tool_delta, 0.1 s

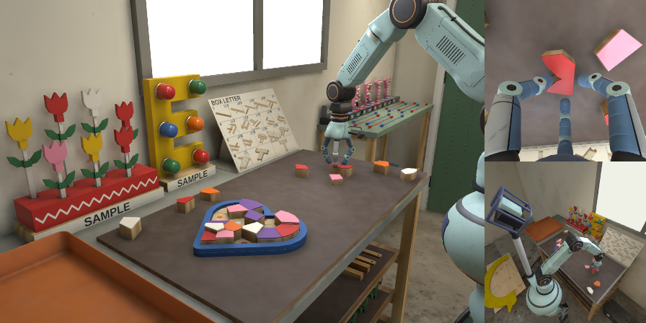R 330 423 1288, 0 100 0, -98 0 -20, 43, tips 0 -29 146, 25 15 146, -25 15 147. Base. Camera 481, 0 31 95, 100 2 0

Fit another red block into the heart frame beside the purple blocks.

R500500507500500500501t500499500i500500500m500500500 B500500500
